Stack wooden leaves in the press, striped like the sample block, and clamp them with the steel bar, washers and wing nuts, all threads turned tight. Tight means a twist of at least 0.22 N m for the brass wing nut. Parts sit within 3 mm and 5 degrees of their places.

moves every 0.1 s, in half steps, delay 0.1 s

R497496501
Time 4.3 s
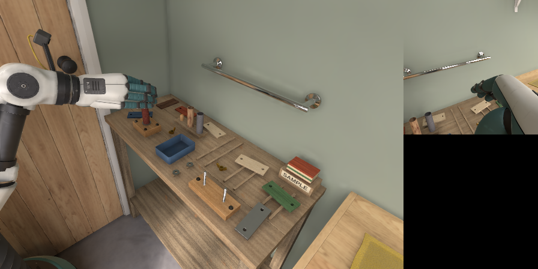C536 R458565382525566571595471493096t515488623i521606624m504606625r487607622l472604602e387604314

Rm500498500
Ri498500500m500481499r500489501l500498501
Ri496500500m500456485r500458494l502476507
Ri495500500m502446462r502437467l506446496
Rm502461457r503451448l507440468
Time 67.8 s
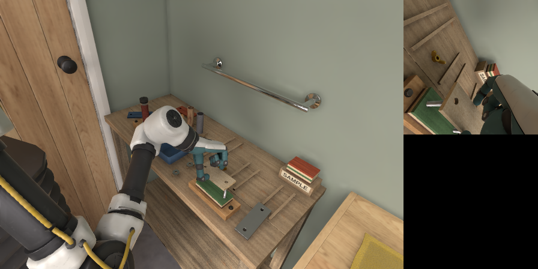C536 R514617364532588466575499566026t517519607i516576608m506545564r490543557l478542551e460597291

R499498501
hold
R499504499501500504500
R499510499502502509500
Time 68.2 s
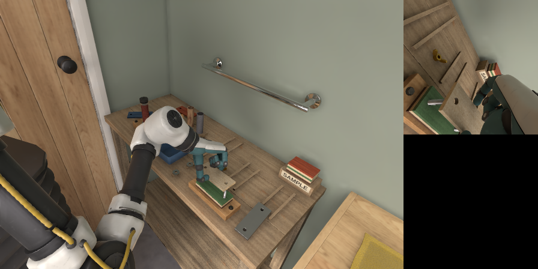C536 R514618364531588465575499566026t517519607i516576608m506545564r490543557l478542551e461597291

R500510500501502507500
R499508501500500503500
R497508503
R499508501
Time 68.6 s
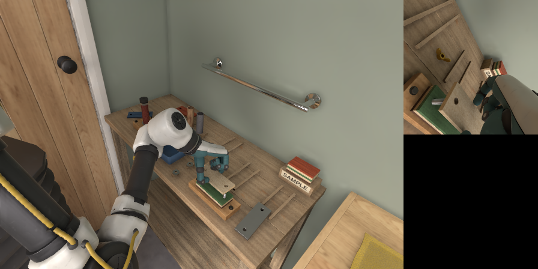C536 R514620364528590466575502566026t517519607i516576608m506545564r490543557l478542551e462596290

R499504501
hold
R497498500
hold
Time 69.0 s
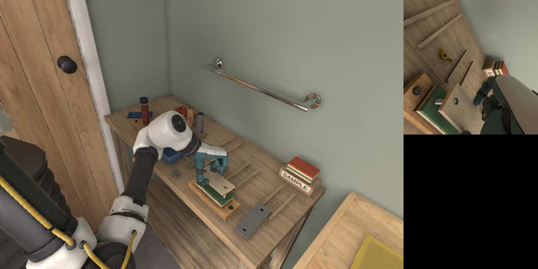C536 R514622364528590466575502566026t517519607i516576608m506545564r490543557l478542551e461597290

R497498500
R499514501
R499532501
R497536500
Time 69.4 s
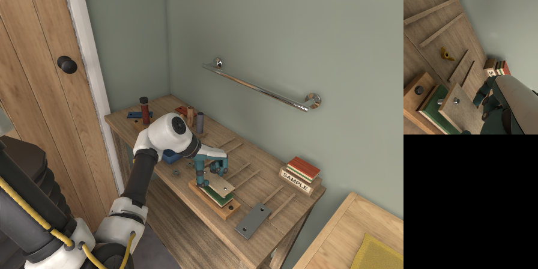C536 R515625364528590466575502566026t517519607i516576608m506545564r490543557l478542551e459598290

R497528500t500513496i502486495m500500499r500500499
R497516500t500505499i501494499
Rt500498501i500503501m500500501r500500501
Rt499494502i498513503m500500501r500500501
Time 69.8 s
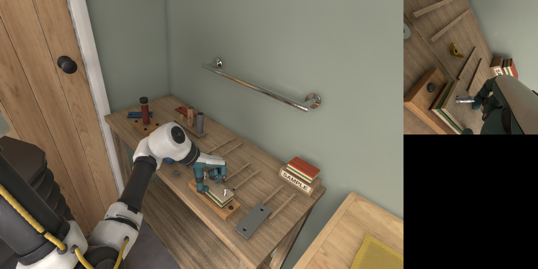C536 R514629364528590466575502566020t516522607i517569606m506545563r490543556l478542551e456599290

Rt500492504i498512505
hold
Ri499506504
Rt500499500i499506503
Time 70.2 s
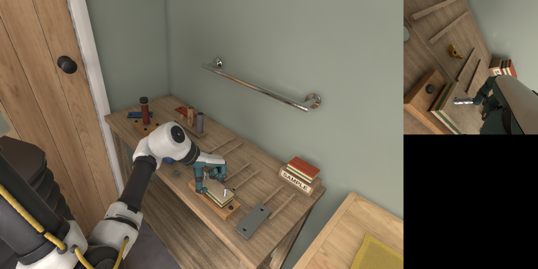C536 R514629364528590467575501566032t516514611i516577610m506545564r490543557l478542551e457599290

Rm500500501r500499501l500499501
Ri500501500m500499504r500498503l501498502
Rt499499499i500499499m500500506r500499504l501498503
Rm500500506r500500504l501499505
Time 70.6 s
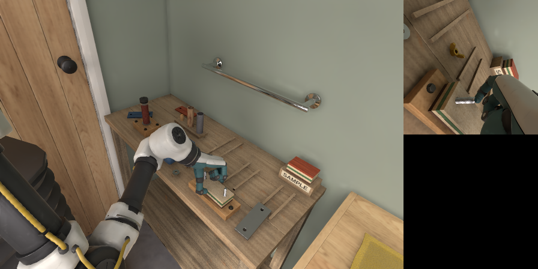C536 R514630364528590466575502566034t516514610i515581611m506544568r490541560l479540554e457599290

R499496501m500499505r500500504
Rm500499504r500500502l500500503
Rr500500502l500500502
Rr500500502l500500502
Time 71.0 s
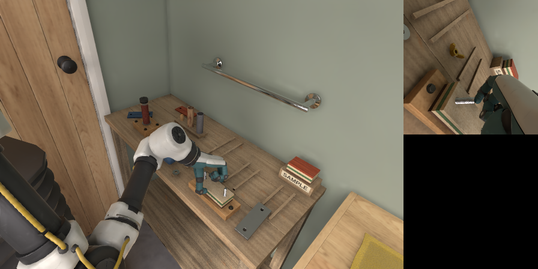C536 R514630364528590466575502566034t515513609i515581610m506544574r490541564l479539558e457599290

R500498503
Rr500499501
Rr500499501
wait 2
R499480501
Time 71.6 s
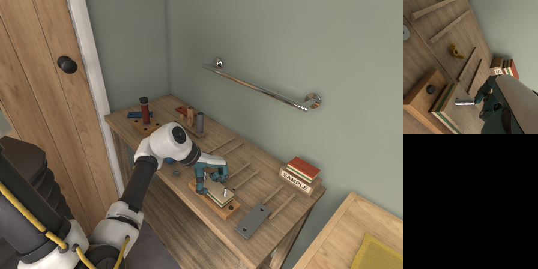C536 R515630364528590466575502566034t515513609i515581610m506544574r490540566l479539559e457599291

R500464500
R504450496499504499500
R509448486496508496500
R520458474493514493500
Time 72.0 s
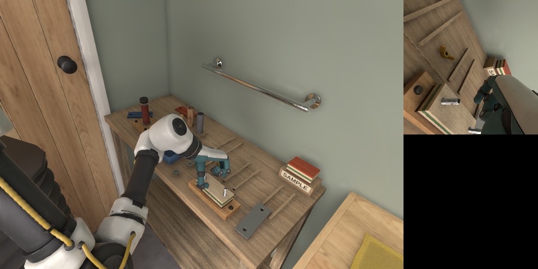C536 R516621363528589464577501564034t515513609i515581610m506544574r490540566l479539559e462596290

R529472463489520491500
R527476462489520491500
R521476470490514492500
R511482482494508497500
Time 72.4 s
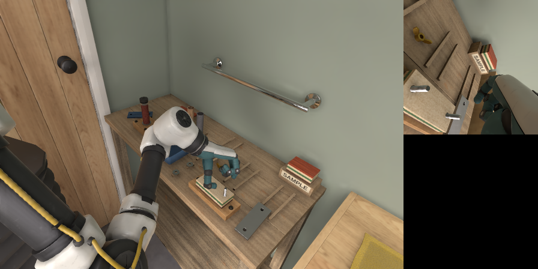C536 R522616355528585455585501553034t515513609i515581610m506544574r490540566l479539559e468592289

hold
hold
hold
R499496501
